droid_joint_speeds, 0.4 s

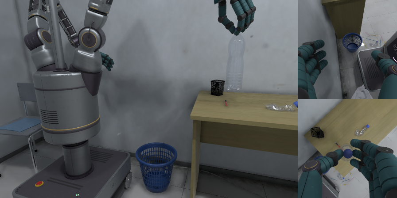R joints 69 1 -12 87 15 51 44, 225 -952 1190, 31 -33 -89, -69 -72 3, 26, tips 0 -27 231, 37 21 234, 0 27 235, -37 21 234. L joints 5 24 -8 130 45 49 -61, 458 26 951, -8 -78 -62, -98 17 -9, 150, tips 0 95 233, 37 -83 235, 0 -83 235, -37 -83 235. Torso joints 18. Camera -897 -863 1106, 91 33 -27, 33 -94 -3

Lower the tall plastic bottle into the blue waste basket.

[-0.10, -0.39, -0.02, 0.56, 0.10, -0.06, -0.42, 0.94, 0.000, 0.000, 0.000, 0.000, 0.000, 0.000, 0.000, 0.000, 0.000, 0.000, 0.000, 0.000, 0.00, 0.00, 0.00, 0.00, 0.00, 0.00, 0.00, 0.41, 0.000, -0.030, 0.000, 0.000, 0.036, 0.000, 0.000, 0.036, 0.000, 0.000, 0.036, 0.000, 0.000]
